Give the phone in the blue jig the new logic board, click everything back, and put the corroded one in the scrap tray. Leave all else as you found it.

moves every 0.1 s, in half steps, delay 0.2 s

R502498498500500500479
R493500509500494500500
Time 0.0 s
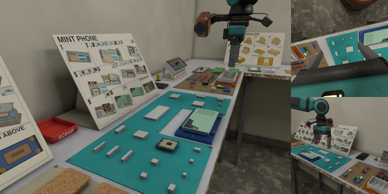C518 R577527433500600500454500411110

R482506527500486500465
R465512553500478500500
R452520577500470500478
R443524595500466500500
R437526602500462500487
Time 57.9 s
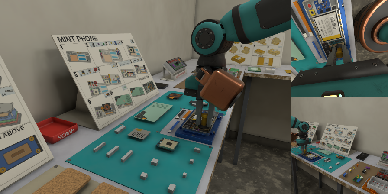C518 R539560379500600500588500453018

R500492500494500489500
R500492500495500491500
hold
hold
hold
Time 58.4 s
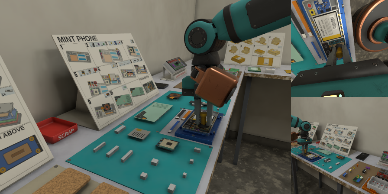C518 R539560379508600496588492454018

hold
R500496498497500494500
R500494500494500489500
R500494500494500487500
R502494498494500489500
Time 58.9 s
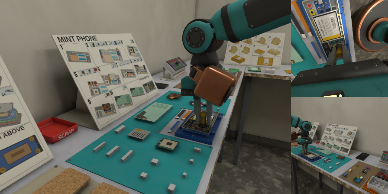C518 R539560379509600496588490454018

R506496497
R509496495497500496500
R511496492497500496500
R513494492
R507490495
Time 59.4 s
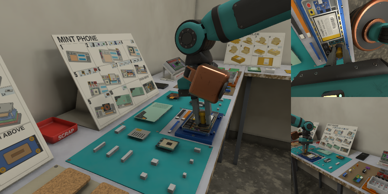C518 R540559379516598492587482454018

R506486497
R504478497505500509500
R504472497511500519500
R504476497511500519500
hold
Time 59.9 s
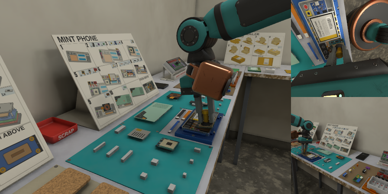C518 R541557378515599493587484454018

R502496500
hold
hold
R479484495501500506500
R452472490501498510500
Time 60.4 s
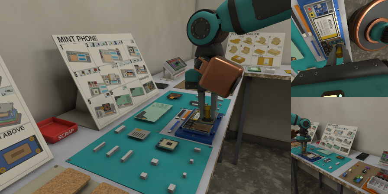C518 R541554378508600496588491454018

R415470486504496514500
R389478483504494516500
R372486481504494518500
R368488480505494520500
R368490480505494522500
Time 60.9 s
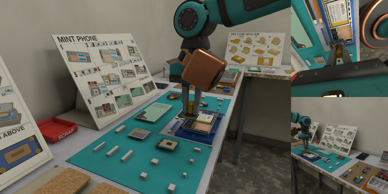C518 R523550375499600499590500456018

R366490480505492522500
R366494482505492522500
R367496484505494520500
R367498486505494520500
R365498486505494520500
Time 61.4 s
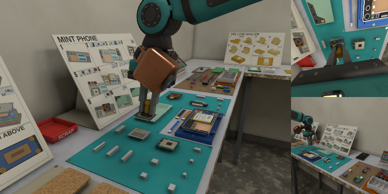C518 R493549372485599503591515460018

R365502486505494522500
R365502488505494522500
R366504492507492521500
R366506496507492519500
R367508504507494519500
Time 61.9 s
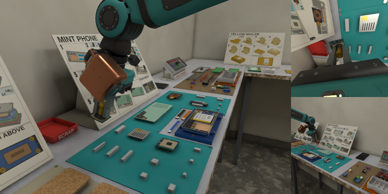C518 R464549370471596506589529465018

R372510512507494519500
R400514522506494517500
R435516527506496515500
R469512524
hold
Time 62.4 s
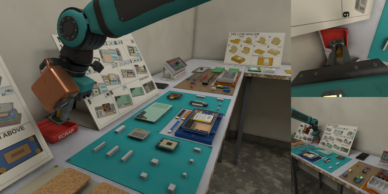C518 R439552373460591509586541471018

hold
R502498500500500502500
R502498500
hold
R502500500
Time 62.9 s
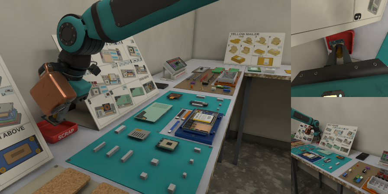C518 R437553375457590510585544472018

R502514500
R502530500
R502536500
R502534500
R502524500
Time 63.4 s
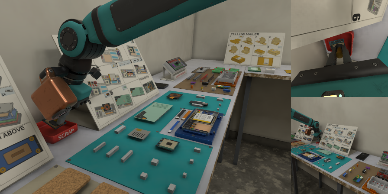C518 R437557375457590510585544472018

R502518500
R504518499
R504518499
hold
R502518500
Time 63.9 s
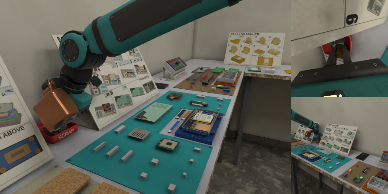C518 R437561375456589510585545472018

hold
hold
R500484500
R504458499
R522450495497500496500
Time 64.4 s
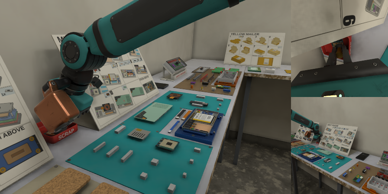C518 R438562375457590510585544472018

R549454489497502490500
R580470483494504487500
R604478477494506483500
R620484475493508481500
R626486474493508481500
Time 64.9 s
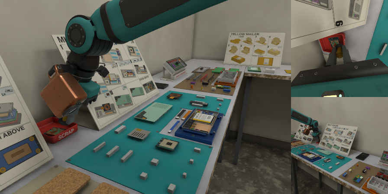C518 R446554373462592508587539469018

R626490474493508479500
R628492474493508479500
R625496472495508478500
R625500472495508478500
R625504472495508478500
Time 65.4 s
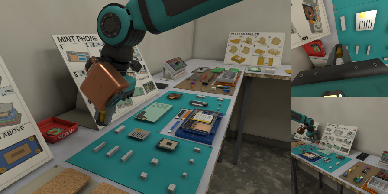C518 R473552367476597505590524462018

R628506474495508478500
R626508474495508478500
R622510475495508478500
R600512478495508480500
R574512484496506484500
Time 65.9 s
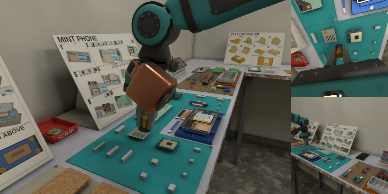C518 R501554360491600502590509457018

R541508490
hold
R506500499
R504498499500500498500
hold
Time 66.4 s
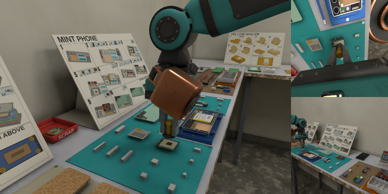C518 R513556358499600500589501454018

hold
R502512500
R502526500
R502530500
R502522500
